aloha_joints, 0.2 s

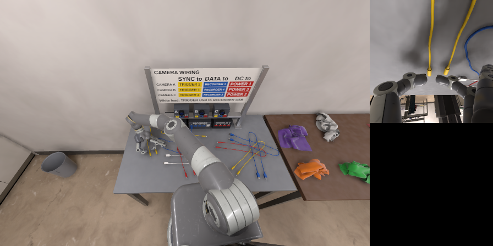R joints -14 101 66 40 -101 114 93, 530 340 30, -47 -21 -86, 21 -97 12, 18, tips 0 -21 158, 30 120 161, 0 20 160, -30 125 157. Torso joints 925. Base. Camera 15 146 988, 61 -9 -79, -14 -99 0
[-0.249, 1.765, 1.146, 0.694, -1.765, 1.997, 1.621, 0.12, 0.000, -0.021, 0.158, 0.030, 0.120, 0.161, 0.000, 0.020, 0.160, -0.030, 0.125, 0.157, 0.925, 0.000, 0.000, 0.000]

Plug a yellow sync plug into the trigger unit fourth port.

[-0.274, 1.792, 1.138, 0.644, -1.757, 1.980, 1.606, 0.07, 0.000, -0.018, 0.158, 0.030, 0.124, 0.158, 0.000, 0.015, 0.160, -0.030, 0.125, 0.157, 0.925, 0.000, 0.000, 0.000]
